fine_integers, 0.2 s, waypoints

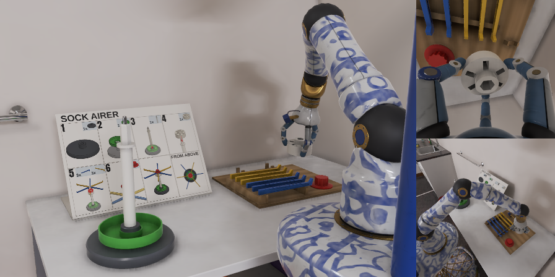R 523 -404 880, 26 -8 -96, 75 -61 25, 76, tips 0 -48 146, 39 22 146, -40 23 147. Base. Camera -266 741 1217, 72 -66 -22, -68 -73 -1
52316,-40382,88046,26465,12804,2965,7633,0,-4795,14649,3866,2225,14626,-3979,2294,14650,0,0,0

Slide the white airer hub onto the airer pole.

53423,-35486,91742,25326,13855,3420,6149,0,-3074,14352,1689,985,14023,-1866,1063,14098,25,18,-1
